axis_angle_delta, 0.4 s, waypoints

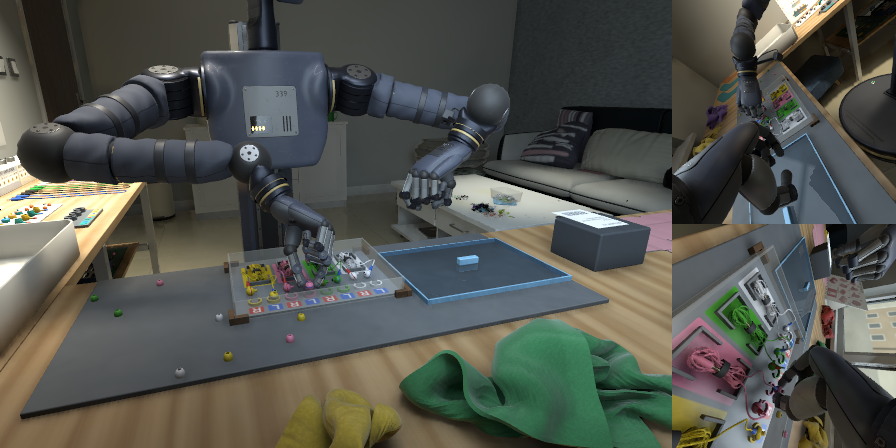R 520 -15 38, 55 -18 -82, 20 98 -8, 2, tips 15 35 124, 16 58 126, 7 45 66, -10 41 59, -22 41 53. L 441 239 105, 0 0 -100, -2 100 0, 11, tips 17 -28 107, 17 -65 108, 7 -44 74, -10 -40 66, -21 -39 59. Base. Camera 1110 -147 324, -91 28 -30, 29 96 -2

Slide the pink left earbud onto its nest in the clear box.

right position: 0.0 0.0 -0.2; rotation: -0.74 -0.64 -0.21 0.3; gripper: 0.0; thumb: 0.1 0.8 -0.2; index: 0.1 -0.8 -0.2; middle: 0.0 0.0 0.0; ring: 0.0 0.0 0.0; little: 0.1 -0.1 0.0
left position: 0.0 0.0 0.0; gripper: 1.1; thumb: 0.0 0.0 0.0; index: 0.0 0.0 0.0; middle: 0.0 0.0 0.0; ring: 0.0 0.0 0.0; little: 0.0 0.0 -0.1
base: 0.0 0.0 0.0
